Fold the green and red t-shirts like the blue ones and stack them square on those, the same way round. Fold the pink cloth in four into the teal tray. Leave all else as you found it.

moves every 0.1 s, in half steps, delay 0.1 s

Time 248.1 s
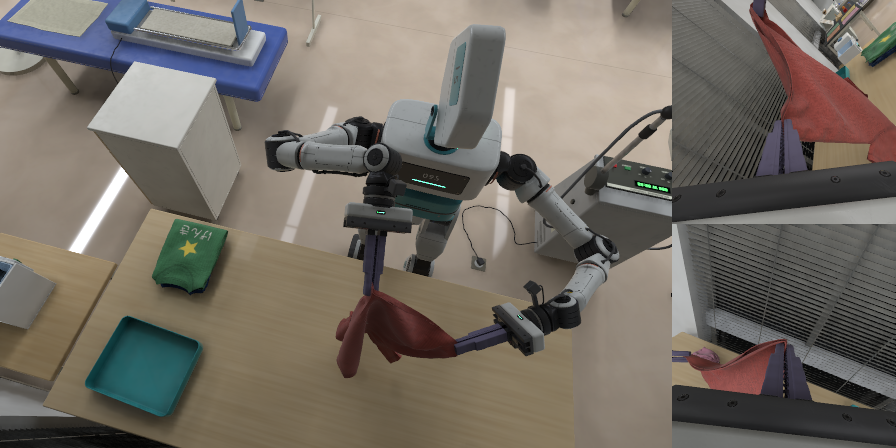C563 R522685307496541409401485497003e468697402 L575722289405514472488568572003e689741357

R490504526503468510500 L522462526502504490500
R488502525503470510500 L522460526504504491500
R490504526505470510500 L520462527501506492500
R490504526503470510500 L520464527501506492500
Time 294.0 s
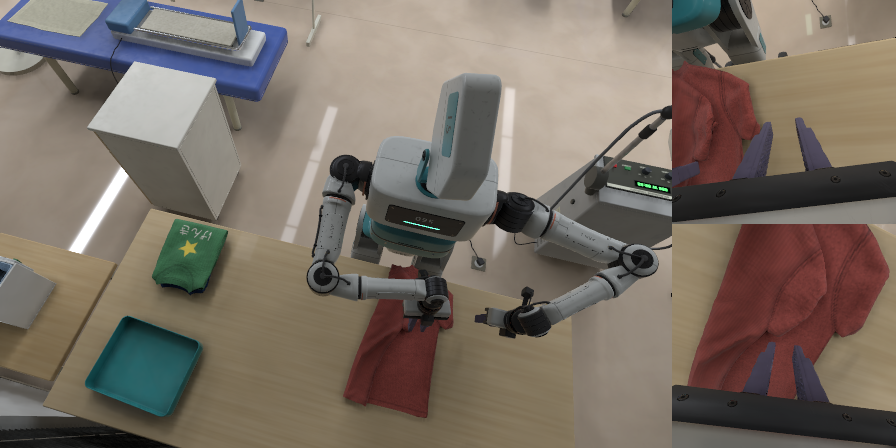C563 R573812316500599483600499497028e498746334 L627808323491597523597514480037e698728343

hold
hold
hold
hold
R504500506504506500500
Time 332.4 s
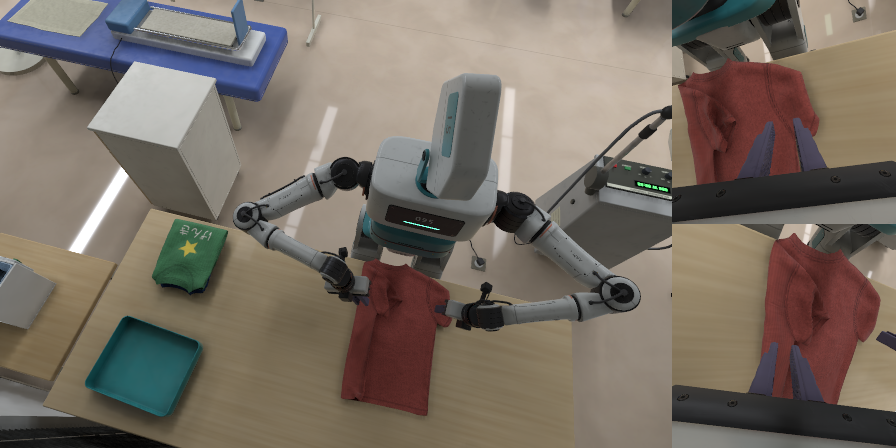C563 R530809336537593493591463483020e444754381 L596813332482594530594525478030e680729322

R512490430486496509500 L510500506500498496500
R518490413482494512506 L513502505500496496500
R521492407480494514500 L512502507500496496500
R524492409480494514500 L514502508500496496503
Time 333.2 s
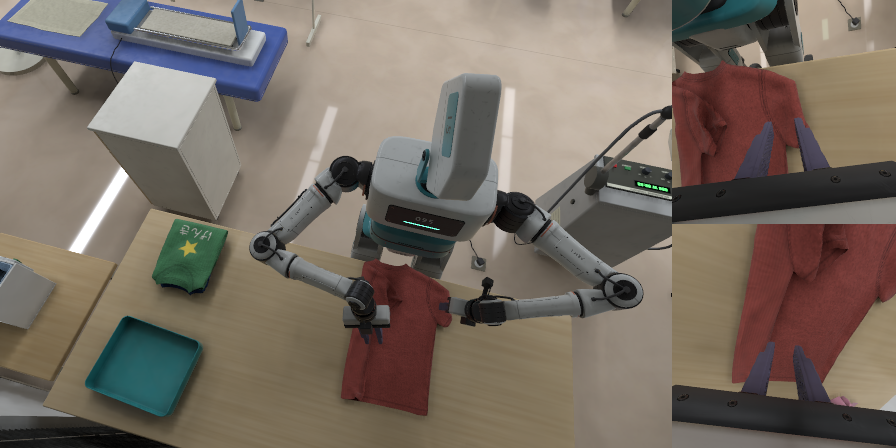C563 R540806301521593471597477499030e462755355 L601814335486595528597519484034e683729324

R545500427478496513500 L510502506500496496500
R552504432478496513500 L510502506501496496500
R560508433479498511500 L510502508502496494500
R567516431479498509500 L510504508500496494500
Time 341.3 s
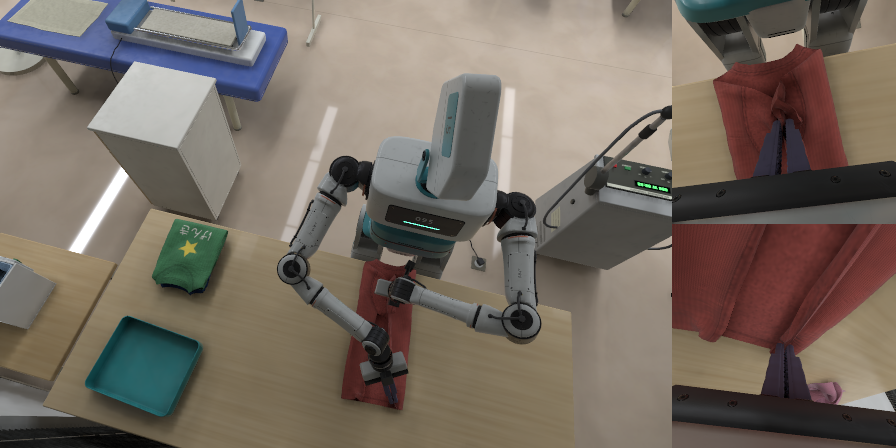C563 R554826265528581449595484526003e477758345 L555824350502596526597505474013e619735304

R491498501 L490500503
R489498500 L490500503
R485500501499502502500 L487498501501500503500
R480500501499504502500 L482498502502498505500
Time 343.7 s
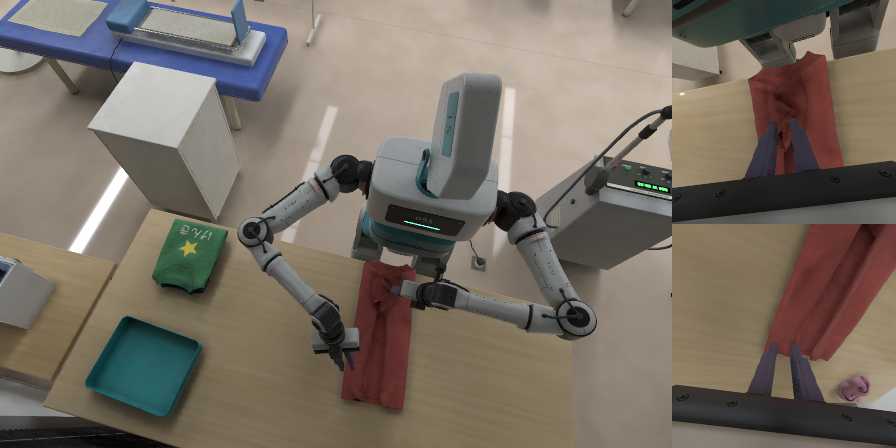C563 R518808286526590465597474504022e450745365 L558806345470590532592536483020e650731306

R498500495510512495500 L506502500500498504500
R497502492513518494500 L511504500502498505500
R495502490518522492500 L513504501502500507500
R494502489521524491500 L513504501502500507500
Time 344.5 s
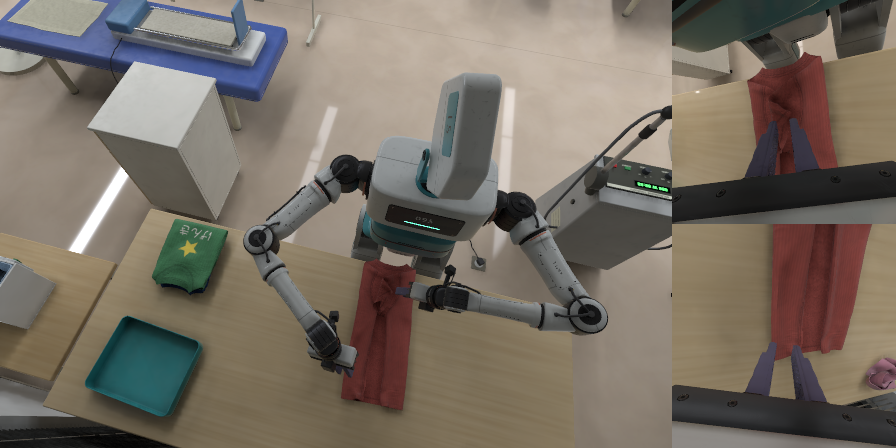C563 R516808282528594481588467467025e456745358 L562808345461586533588546486020e662735310

R497502490521524491500 L510508502503500508500
R497502490518524492500 L508508501503500508500
R497502492518524492503 L508506501502498507500
R497500492521524491500 L508506501502498507500
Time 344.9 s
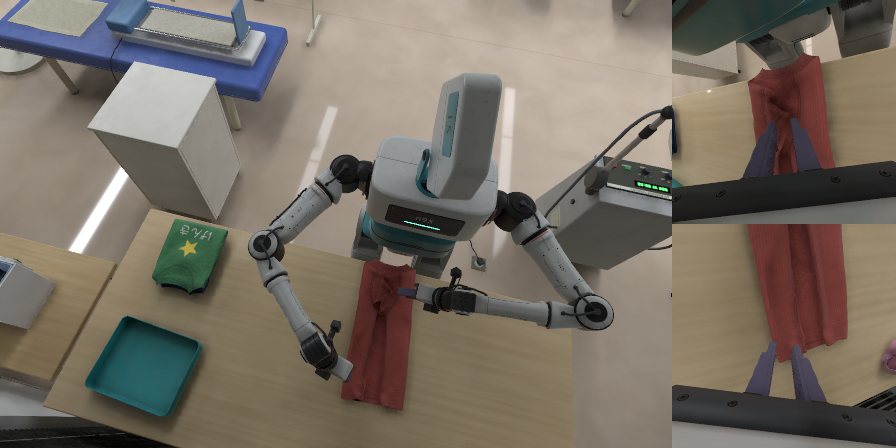C563 R515809280532594490578468447028e460745354 L564809346455583534585551488023e667738313

R498500493521524491500 L508506501502498507500
R498502493518524492500 L507508503502498507500
R498502493518524492500 L506508502502498507500
R498502493521524491500 L504508501502500507500
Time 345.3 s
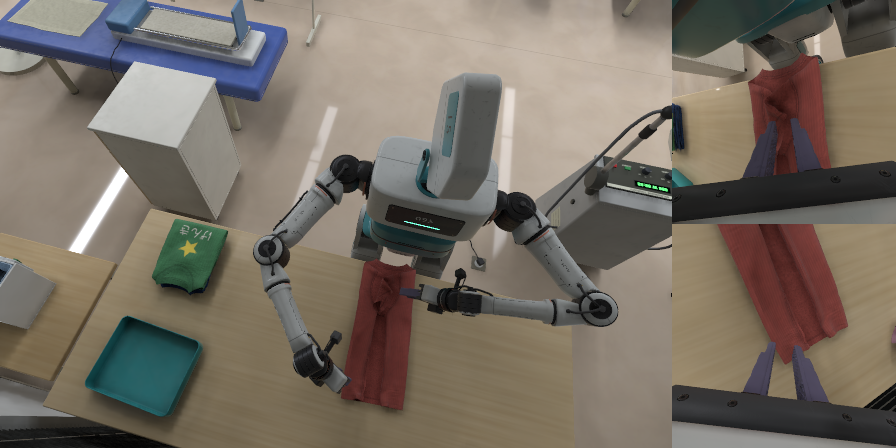C563 R515809279537593497565472429028e464746351 L566811346451580534582556489023e672740316

R498502493521526491503 L504508501501500509500
R501502492517526494500 L504508501501498509500
R499500491512528496500 L503508503503498508500
R499502491509530499500 L503508503503498508500
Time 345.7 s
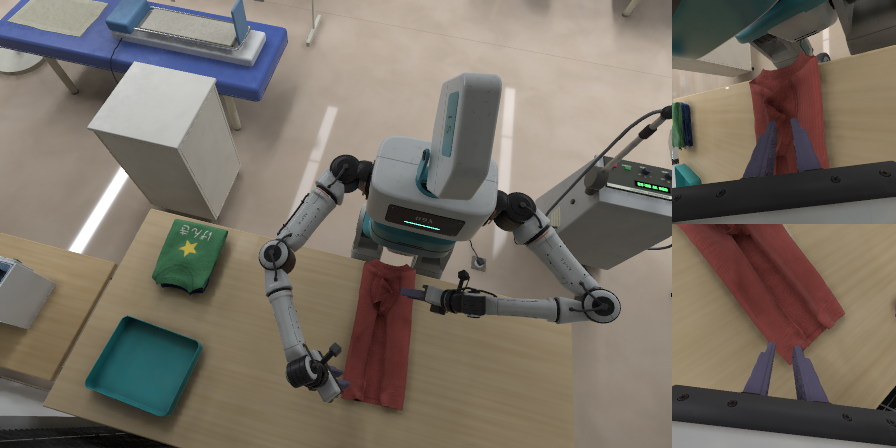C563 R515809277542591502547480414031e467746348 L567813347445576535579561491023e676742320

R495504490508532501500 L501508503501498509503
R497504490507532503500 L500510504501500509500
R497504490506532502500 L501510503501500509500
R499504491506530500500 L501510503501498509500
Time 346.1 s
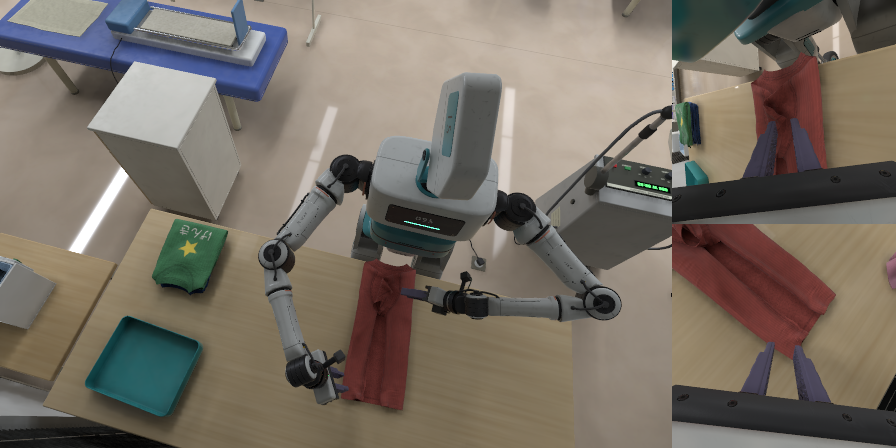C563 R514810275540591497525485404031e466746349 L567815347440572535575566492026e679745323

R498506493508530501500 L501510503503498508500
R497506492507532503500 L501512503503498508500
R497506492506532502500 L499510502501500509500
R498504493506526502500 L499508502500500506500
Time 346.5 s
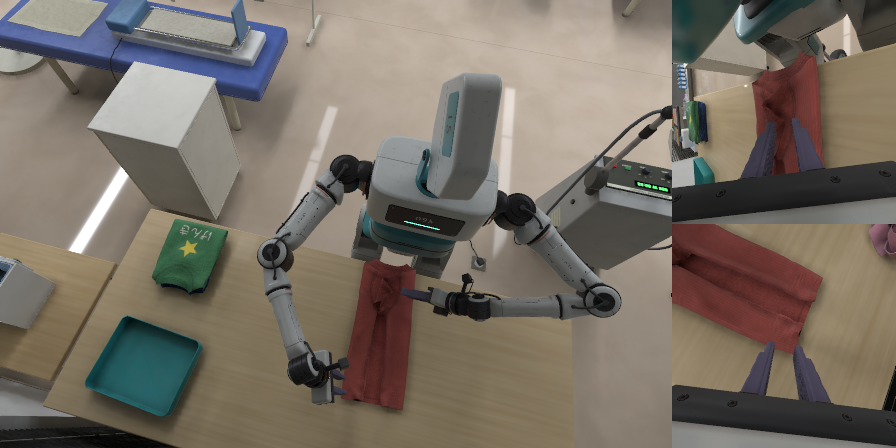C563 R514811273538592492502491400031e465746350 L567817348435567536570571494026e682747325

R500504496504518501500 L499506502500500504500
hold
hold
hold
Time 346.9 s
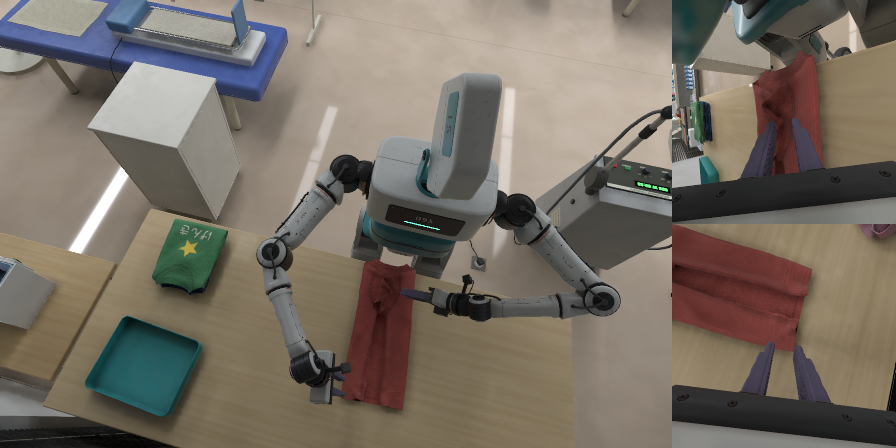C563 R514812273537593491494493400031e465746350 L567818348434566536569572494026e682748326

L497496503500502494500
L492490503497504486503e471482470
L486488503493508478500e450470451
L481488504493510474505
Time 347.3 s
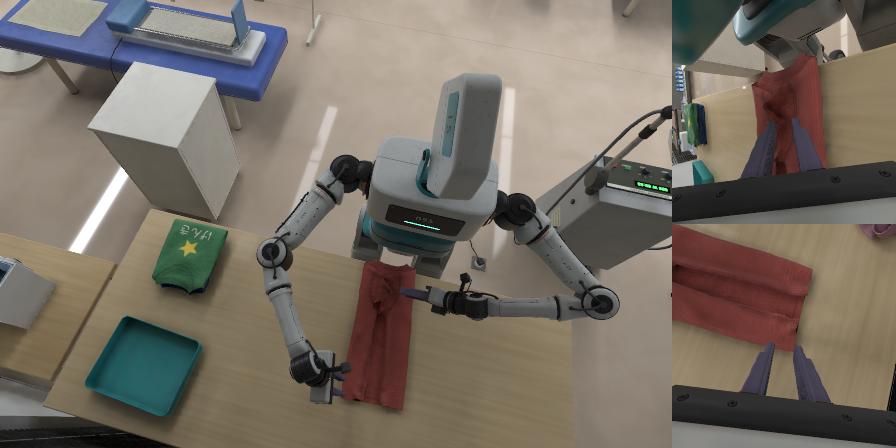C563 R514812273537593491494493400031e465746350 L565816349442573536575565490026e676745320

L481490505492510471500
L483494504491510469500
L484496502491510469500
L481498504491510469503
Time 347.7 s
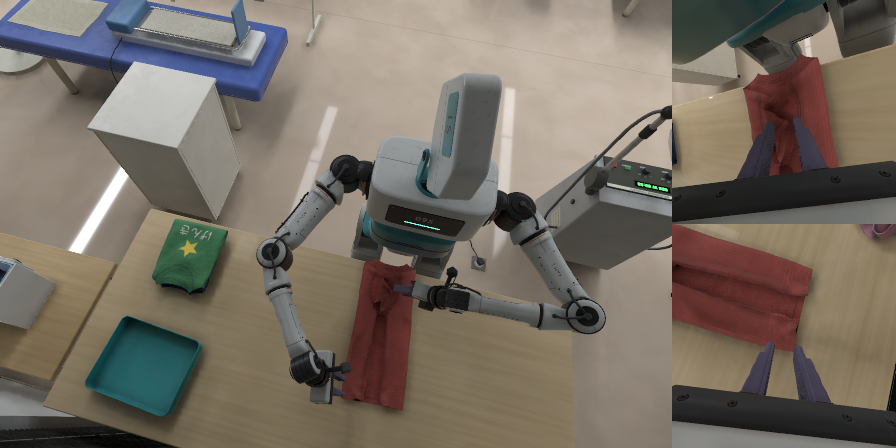C563 R514812273537593491494493400031e465746350 L562815349463586535587546480031e658738309

L483500504490510470500
L483504504492510471500
L481510504493510469500
L481518505493510469500
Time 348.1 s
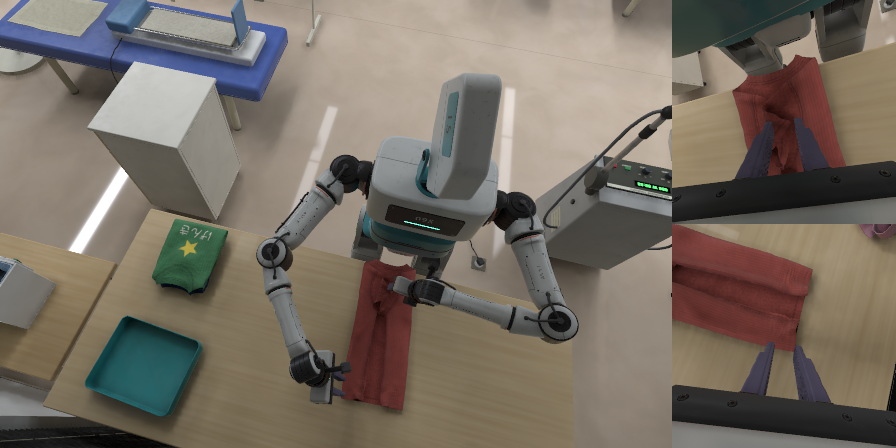C563 R514812273537593491494493400031e465746350 L558816350486594531593523471034e635733304

L485526505491510473500
L490530503492508477500
L496528500495506485500
L499526502
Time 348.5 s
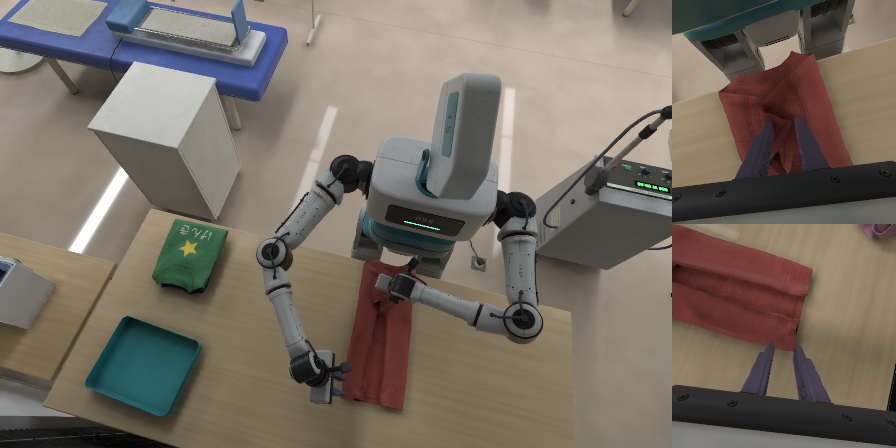C563 R514812273537593491494493400031e465746350 L555822351505596526593505464034e618734304

L500522500
L500518500
L500514500
L500510500500500500494
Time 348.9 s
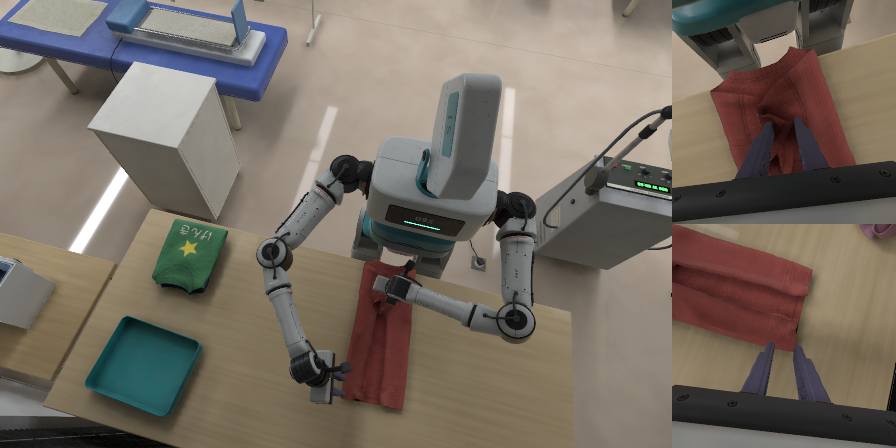C563 R514812273537592491494493400031e465746350 L555826351505596526593505464034e617737305

L497504501e496498500
L495502502500500500490e491492501
L493500502500500500490e496496500
L493498502500500500490
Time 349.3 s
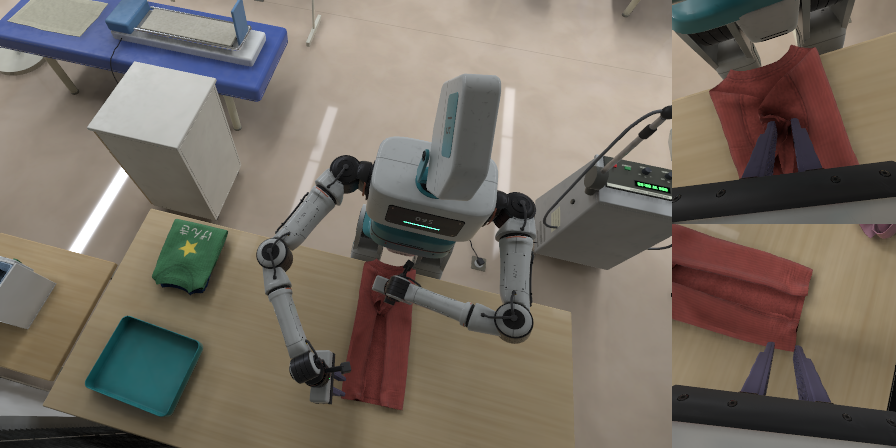C563 R514812273537592491494493400031e465746350 L554826351505596526593505464024e616736305

R500500500 L493498502
L495500502500500500493
L494498504499500502493
L494500504499500502495
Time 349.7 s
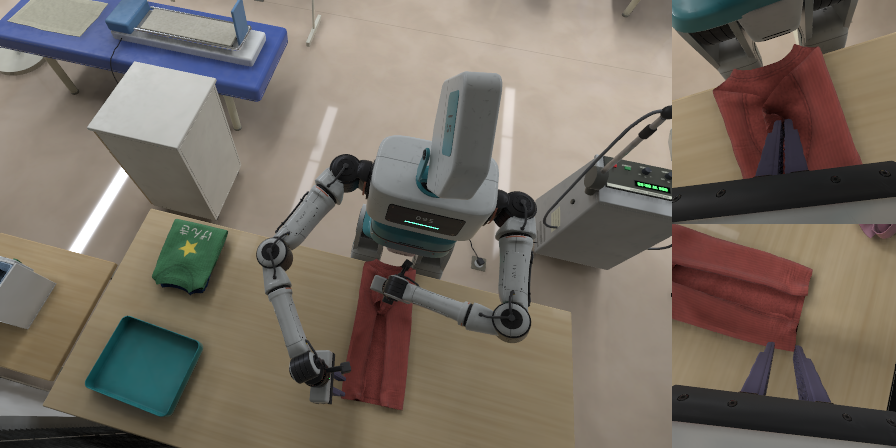C563 R514812273537592491494493400031e465746350 L553826352505596526593505464004e615736305

L493500502500500500500
L493500502
hold
hold
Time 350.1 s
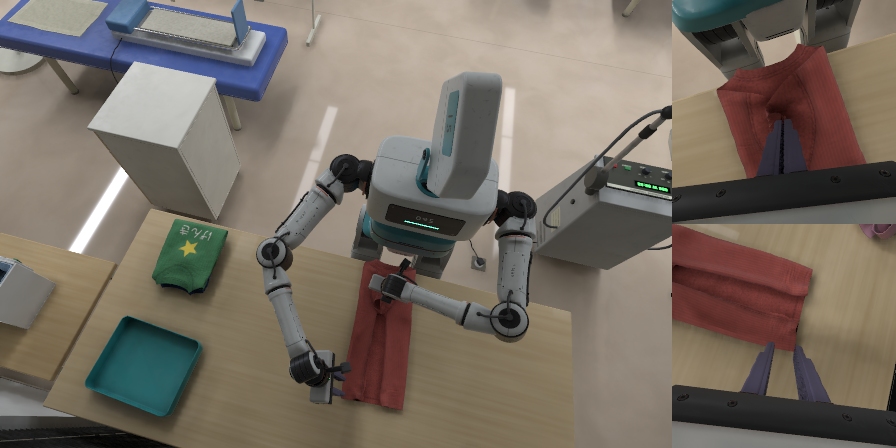C563 R514812273537593491494493400031e465746350 L552826352505596526593505464003e613736305

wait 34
L500498500
L500490500501498503500
L497482501502498505500
L496474500503498508500
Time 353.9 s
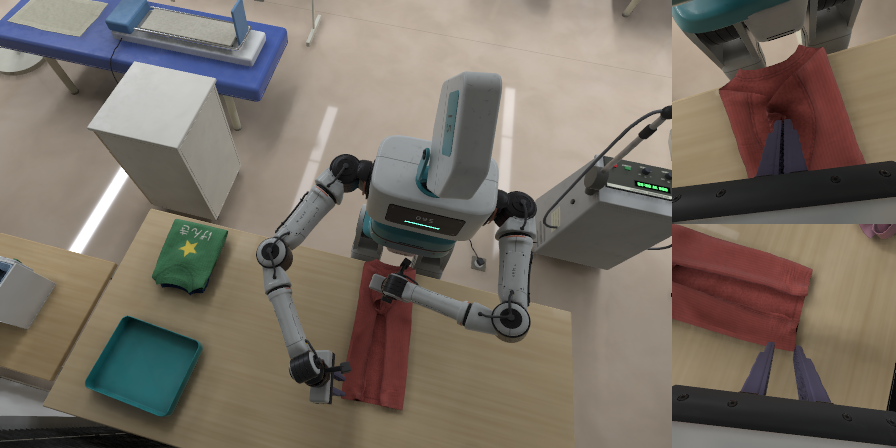C563 R514812273537592491494493400031e465746350 L552824352503596527593507465003e615735305

L494470500505498510500
L489476500506498513500
L485486501506498513500
L471494502507498516500
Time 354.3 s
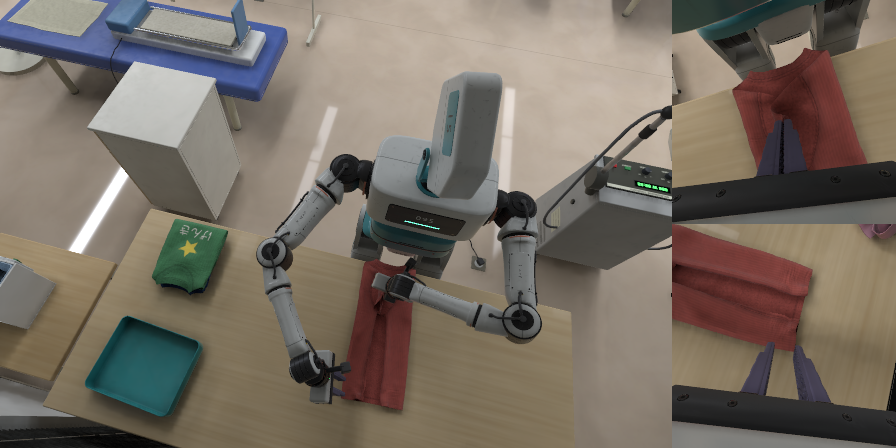C563 R514812273537592491494493400031e465746350 L549819352494595530593517467003e620735304

L463498503506500517500
L461502502507500516500
L468506500505500515500
L474514501506500513500
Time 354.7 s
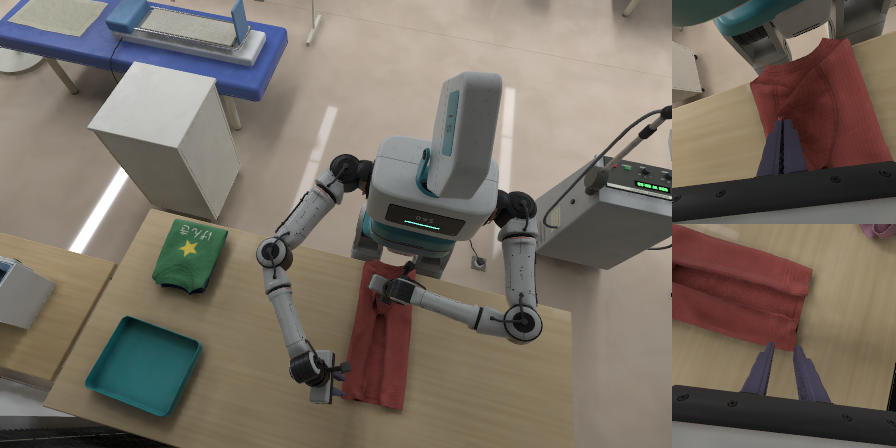C563 R514812273537592491494493400031e465746350 L542819353483592535590529468003e622739304

L477520500506500513500
L483522500503502510500
L489518500502500507500
hold
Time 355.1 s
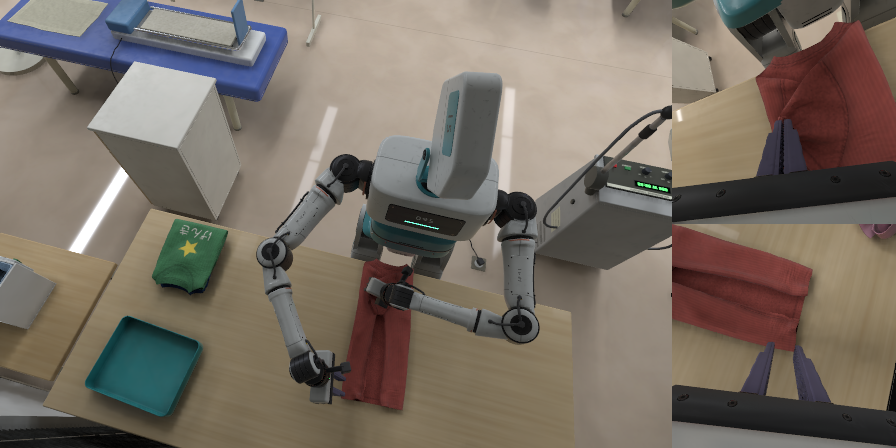C563 R514812273537592491494493400031e465746350 L538823353477590537588536468003e623744305

L498502499500500500500
hold
hold
L500500500502500501510
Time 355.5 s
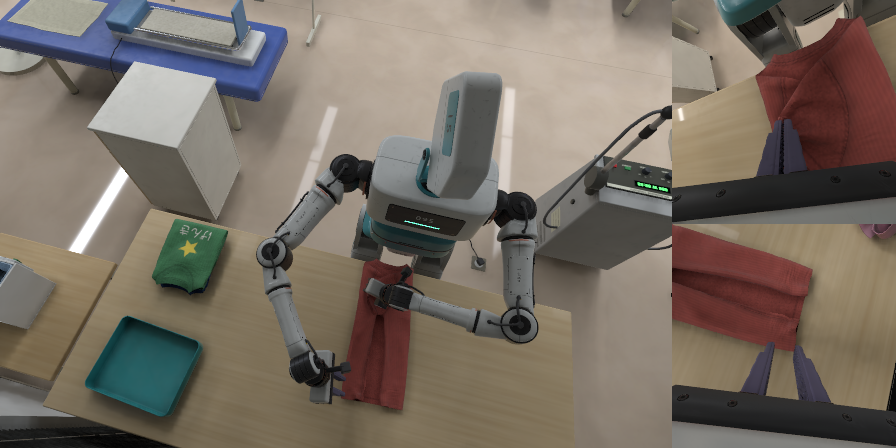C563 R514812273537592491494493400031e465746350 L538824353477590537588536468003e622744305

L499500502502500501504
L499500502500500500508
L497498501
L496498500500500500503
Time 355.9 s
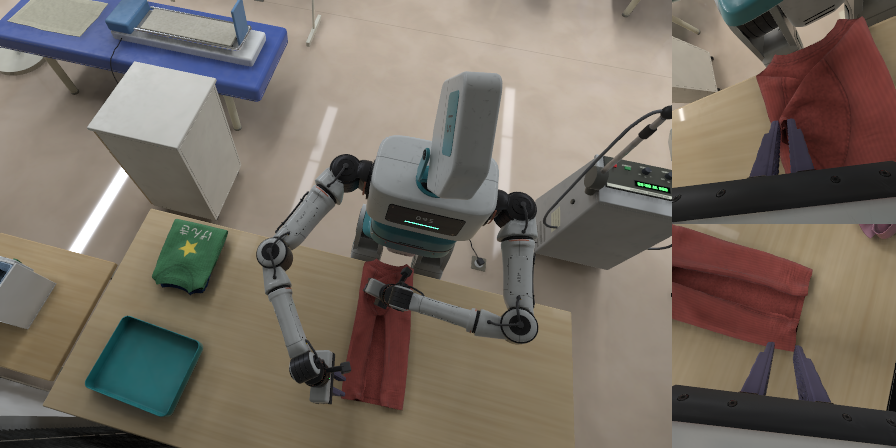C563 R514812273537592491494493400031e465746350 L537824353477590538588536469004e622745305

L491496501
L489496502
L482496502
L477494500
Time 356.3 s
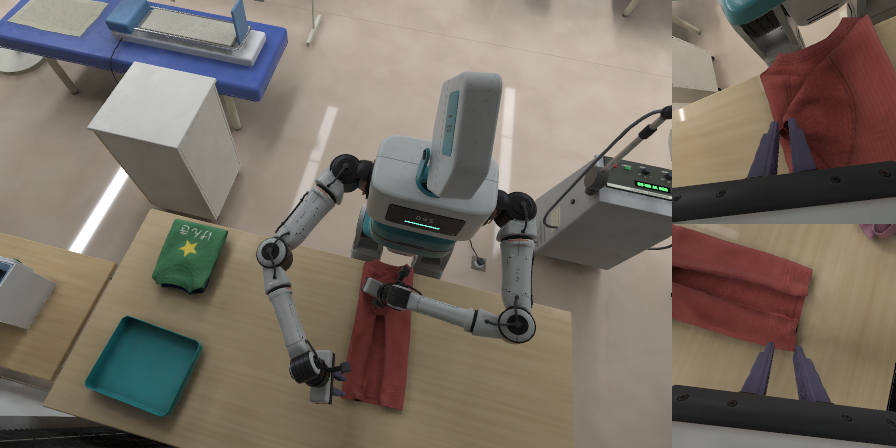C563 R514812273537593491494493400031e465746350 L535823353477590538588536469016e620745305

L484484492497496501500
L496472483495492502504
L511454470492486503500
L520440460492484503500e542450491
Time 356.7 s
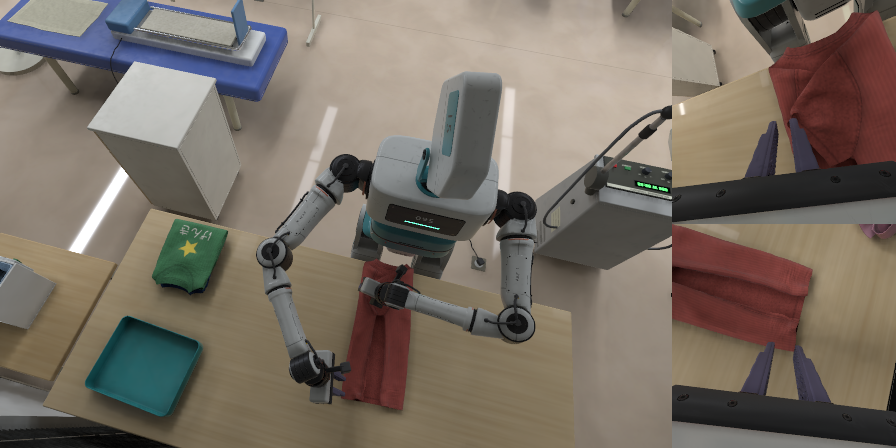C563 R514812273537592491494493400031e465746350 L533817350473590533589536473020e622740304

L524448454493482502500e548452493
L528464451497480497503
L532480446503476493500
L536488439507472488500
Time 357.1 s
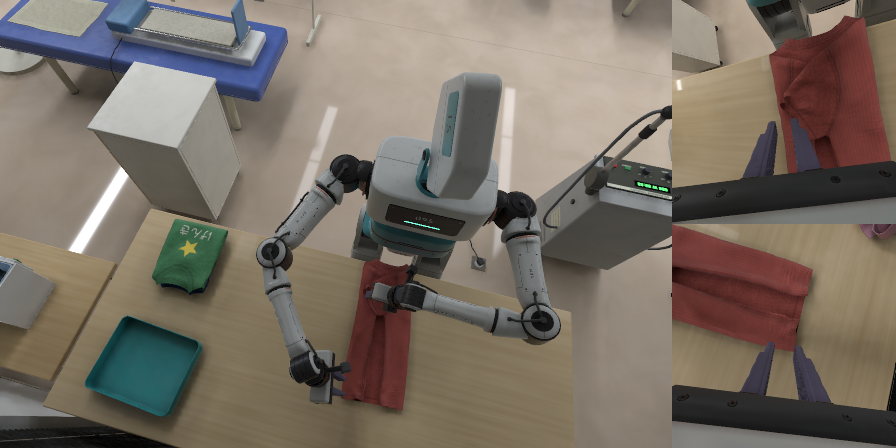C563 R514812273537592491494492400031e465746350 L540808339470592527593534486023e632732303

L541492432508470486500
L543494427508470486503
L545494423509470486500
L543494420509470486500
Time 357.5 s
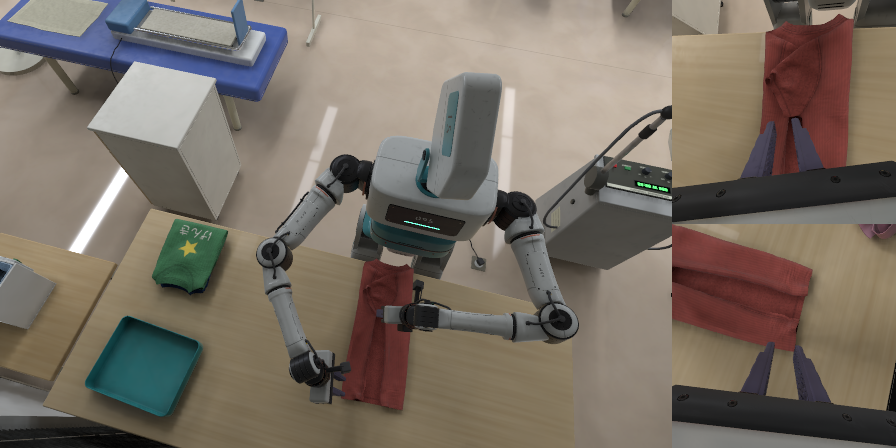C563 R514812273537592491494492400031e465746350 L549806323474593526596525510026e641731304

L542496420508470486500
L539496421507470488503
L534496423507470488500
L531498426508470486500e500492500
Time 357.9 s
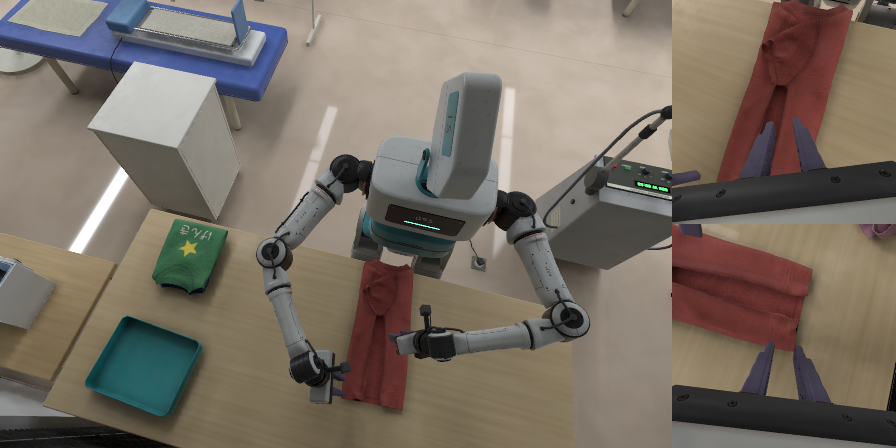C563 R514812273537592491494492400031e465746350 L558805306476593527593514533029e646730305

L522500431508470486500e487490499
L513502439507470488500
L504500444505468491500
L499498448501466496500
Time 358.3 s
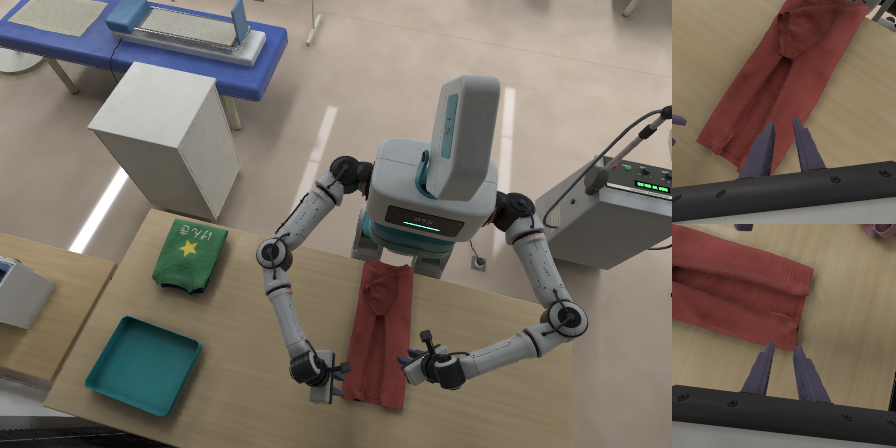C563 R514812273537592491494493400031e465747350 L561805292478594527584504555029e643729305

L498504450501466498500
L496508449501466498503
L495508451501466498500
L495508453500466500500
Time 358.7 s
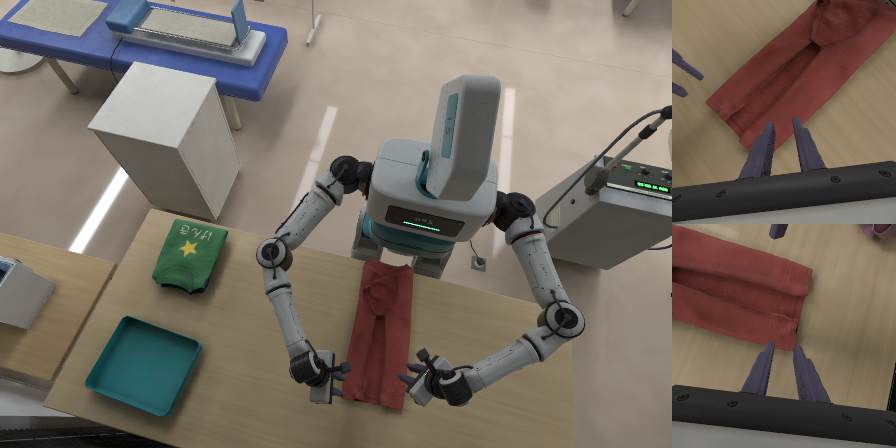C563 R514812273537593491494493400031e465747350 L560806281473594522567501575029e641730304

L494510455500466500500
L496512455500466500500
L495514457500466500500
L494516459501466498500
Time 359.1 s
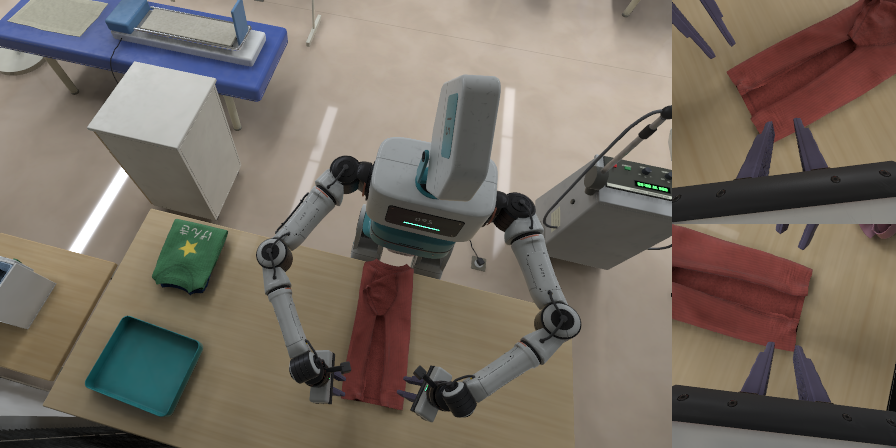C563 R514812273537593491494493400031e465747350 L559809271469594515545501589032e640732304

L492516460501466498500
L493514463500468500500
L494512470500474500500e492498499
L497510480500480500500
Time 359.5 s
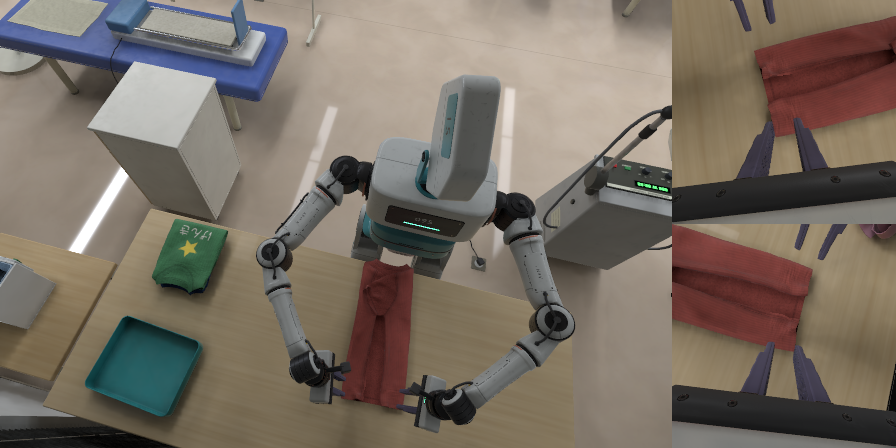C563 R514812273537592491494493400031e465746350 L557812263467594509523499597032e637733304

L497506490
hold
hold
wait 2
R508508495504504500500 L496508500501498498500
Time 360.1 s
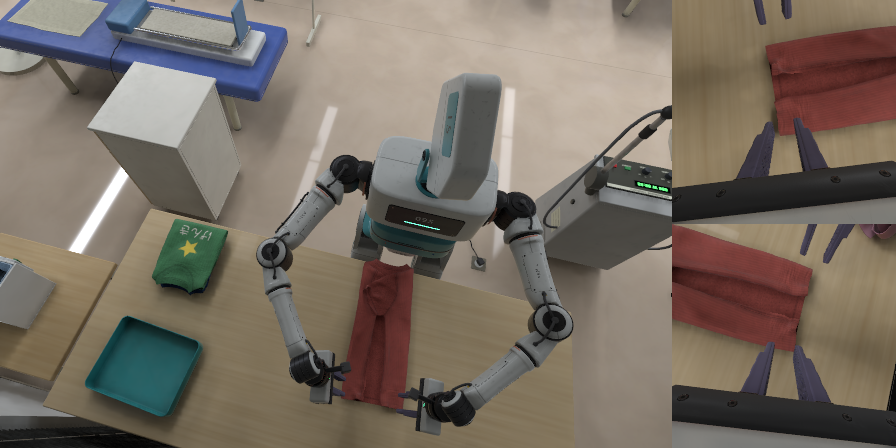C563 R514812273537592491494493400031e465746350 L557813262466594507519500598032e637733304

R517520489509506499500 L491516501504498500500
R527532485513508501500 L487528501507500498500
R533538481516510502500 L485532501509500499500
R528536483518510503500 L484532502510498497500
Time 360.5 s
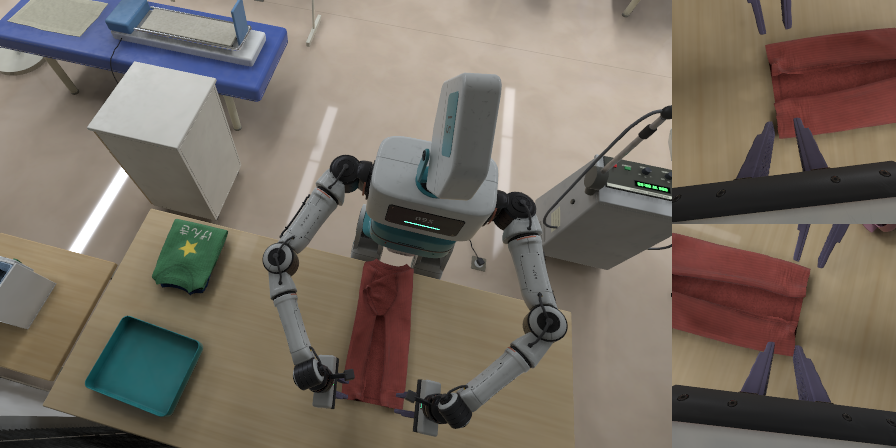C563 R518816270537593496489500401031e475748343 L555817262467594510518496598032e631737304

R520532488516510502500 L489530502510498497500
R510528495510506502500 L495526502
R504526500 L500522500502500501500
R500522500 L500522500
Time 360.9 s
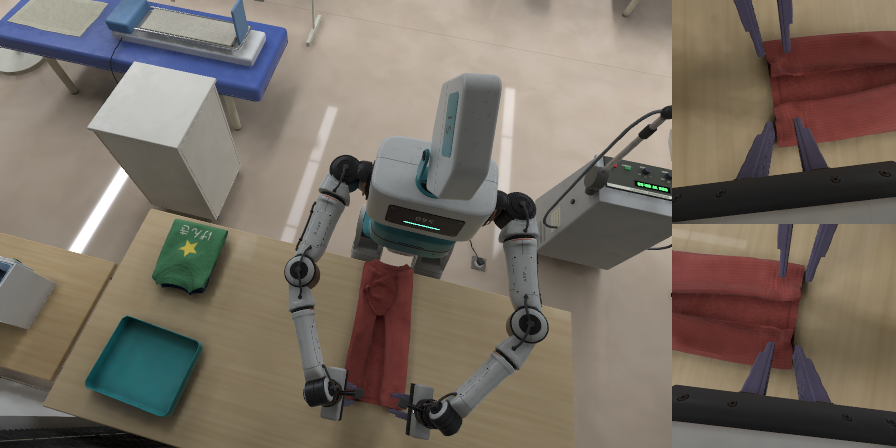C563 R522823268536593504484510402031e486750339 L553823263468594515517490598032e626741304

R498520499500502500500 L498520499
R498518499 L501518498
R500516500500500500500 L501516498
R500510500 L500512500
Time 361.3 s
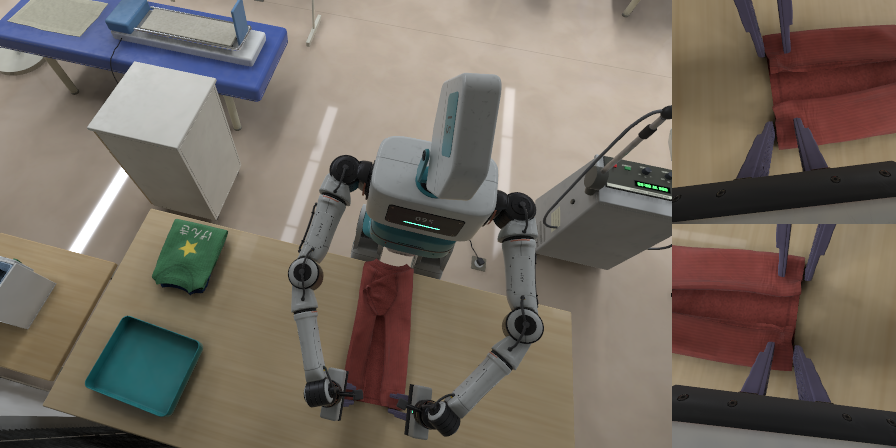C563 R522828268536593504483511402031e487752339 L553827263468593516517490598032e624744304

R500508500500500500494 L500506500500500500492
R501508503 L501504503500500500494
R500506506500500500490 L500502504500500500490
R499504508 L502502505501500498490
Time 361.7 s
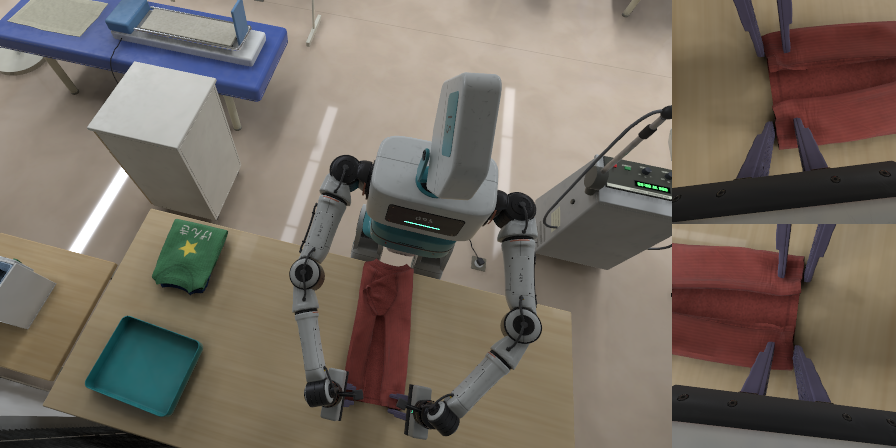C563 R522828268536593503483510402031e486752339 L553829263468593516517490598032e625744305

R501504509502500501490 L502500507501500498490
R502504507502500501490 L500502506500500500490
R502504507500500500490 L502502505500500500492
R501504509500500500490 L502502505
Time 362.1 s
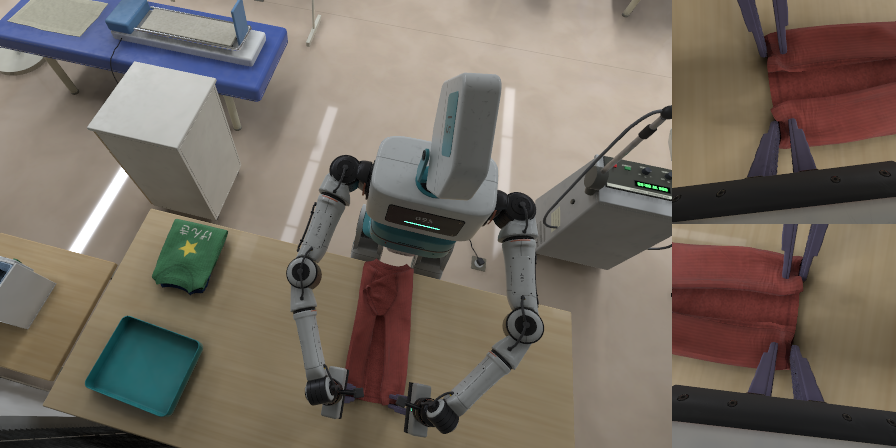C563 R522829270535593504483510402020e484752340 L553828264468593516517489598008e626744304

R499504508502500501494 L502502505500500500495
R500504506502500501494 L502502507
R502504507
L501504503
